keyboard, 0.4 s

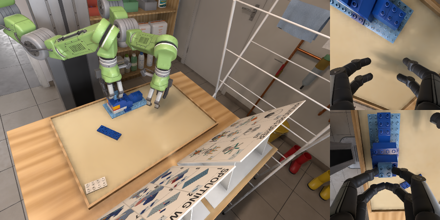R -151 508 551, 1 100 0, 62 0 -79, 25, tips 18 -19 146, 18 21 146, -18 5 141, -18 -5 140. L 45 537 573, 0 100 -1, 38 1 92, 70, tips 18 48 146, 18 -38 140, -18 -35 136, -18 35 137. Base. Camera 1448, 11 71 69, 99 -15 0

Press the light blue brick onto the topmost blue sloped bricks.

R> x15 L> x25 thumb 0 -14 -14 index 0 6 -3 middle 0 2 -1 ring 0 -3 -1
